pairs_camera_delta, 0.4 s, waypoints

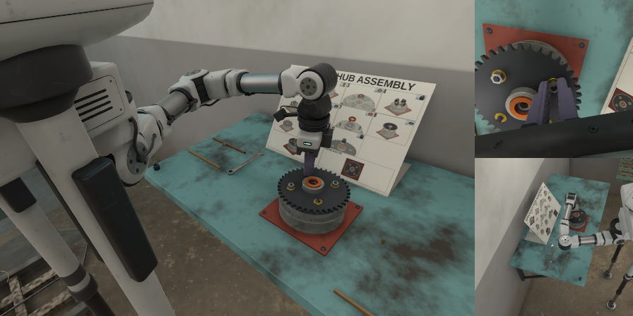R 182 28 657, 8 83 55, 40 -54 74, 12. Base. Camera 500, -9 -83 -55

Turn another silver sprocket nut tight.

position x=+1 y=+0 z=+0 rotation rx=-0.1 ry=-1.0 rz=-0.7 grip=+15 | base forward=+0 left=+0 turn_left=+0.0
